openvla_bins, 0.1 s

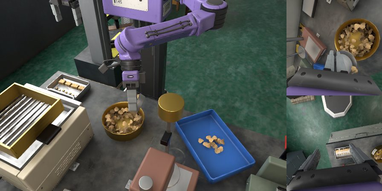R -314 -318 938, 3 71 70, 91 28 -32, 94. L -34 37 740, 4 97 23, 1 -23 97, 8. Camera 668, -3 -71 -70

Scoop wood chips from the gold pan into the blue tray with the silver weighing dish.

128 128 128 128 128 128 255 120 129 130 119 155 135 16
